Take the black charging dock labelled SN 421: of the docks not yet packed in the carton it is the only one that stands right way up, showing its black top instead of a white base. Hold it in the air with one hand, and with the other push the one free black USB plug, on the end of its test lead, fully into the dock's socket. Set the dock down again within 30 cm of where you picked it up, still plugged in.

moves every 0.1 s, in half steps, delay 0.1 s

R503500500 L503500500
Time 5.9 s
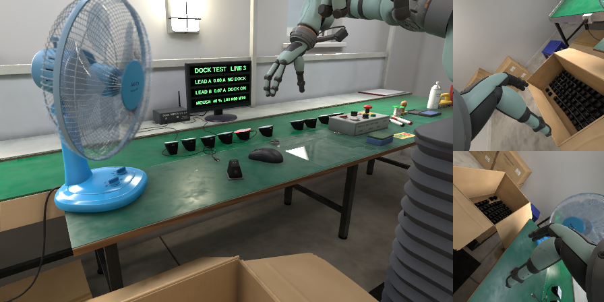C520 R536527431500600500415500447081t513490603i518589604m503590605e584470511 L531494320500600500585500553081t513510603i518411604m503410605e604491300

R503508500 L503508500e500498493
R501522498e498494493 L501524498e501500478
R500540497501500498500e493502490 L500540497e502506467
R498560496504500495500e486526489 L500552497e503508462
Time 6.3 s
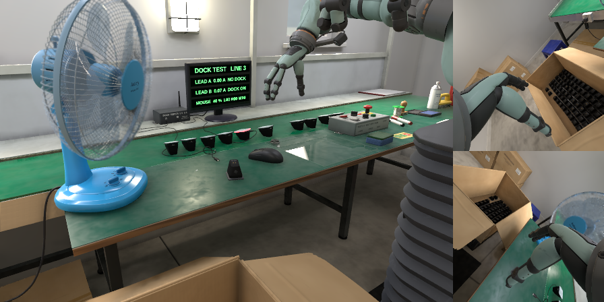C520 R536531431500600500415501447081t513490603i518589604m503590605e584469510 L531498320500600500585500553081t513510603i518411604m503410605e604491298

R494570495504500495500e480538487 L501554498501500498500e503504462
R495566496504500495500e481542488 L503546500e502500467
R498560496504500495500e484544491 L504538501e503492470
R500548497502500497500e492544494 L506528502e503482472
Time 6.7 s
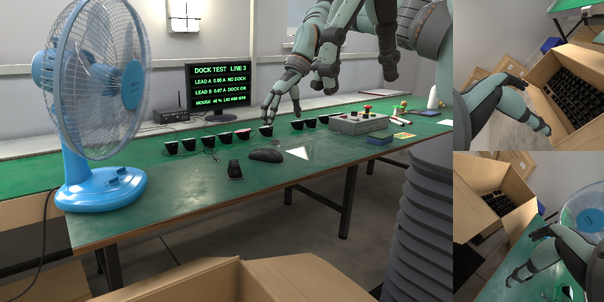C520 R534545431505600503416506447081t513490603i518589604m503590605e580476507 L531509320501600500584499554081t513510603i518411604m503410605e605493290

R501526498e501534498 L504510501500500503500e506470479
L504498501e504472491
Le504484498
L504500501
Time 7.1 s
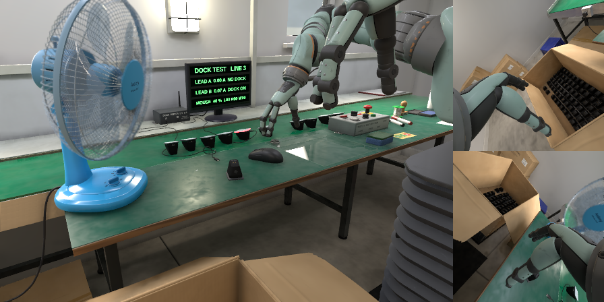C520 R534550430505600504416507447081t513490603i518589604m503590605e579484507 L531511320500600500584500554081t513510603i518411604m503410605e606488286

hold
R500504500
R496506505500502500500t500506501i500494501m500494500
R490510510500504500500t500510501i500490501m500489500
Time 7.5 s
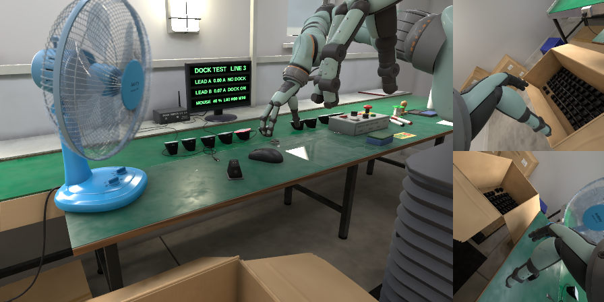C520 R534550430506600504416507447081t513490603i518589604m503589605e579483506 L531511320500600500584500554081t513510603i518411604m503410605e606487286

R477518520499510502500t500518504i500489503m500492501e502518504
R462526531499516502500t500502500i500499500m500499500e502534507
R449534542498520503500t500501499i500498499m500498500e504542508
R441540549499524504500t501518499i499488500m500492499e501552506
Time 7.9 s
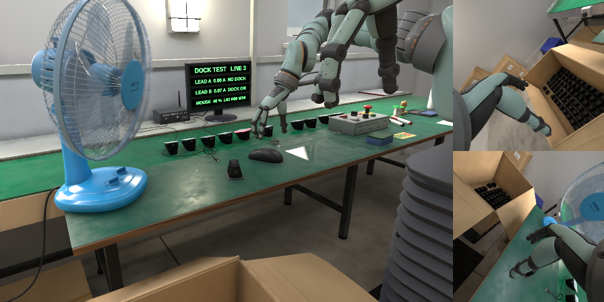C520 R527555436505600502411506455068t513500606i518581607m503582606e580487507 L531511320500600500584500554081t513510603i518411604m503410605e606487286

R437542551499526504500t502543493i499472498m500484498e494548501
R436544552499526504500t500493499i500506499m500499500e486528495
R440540550499526504500t500490499i501506499m500503500e484508495
R446536542499524504500t499486500i501505499m500497501
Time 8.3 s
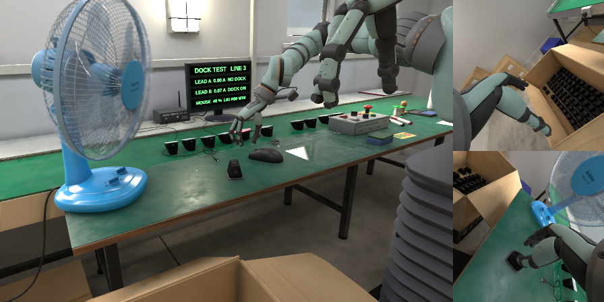C520 R512564447503600500404503473040t513518606i517569607m503573605e579496508 L531511320500600500584500554081t513510603i518411604m503410605e606488286

R460526533501518506500t500494498i500500498m500499500
R476518522499510504500t500491499i500506499m500504500
R486510512500506503500
hold
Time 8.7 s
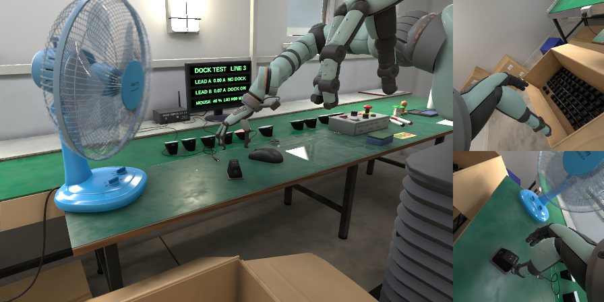C520 R504570454501600499401501484058t513505605i518575605m503575605e575497507 L531511320500600500585500553081t513510603i518411604m503410605e606487286

Rt500497500
hold
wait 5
R504502498
hold
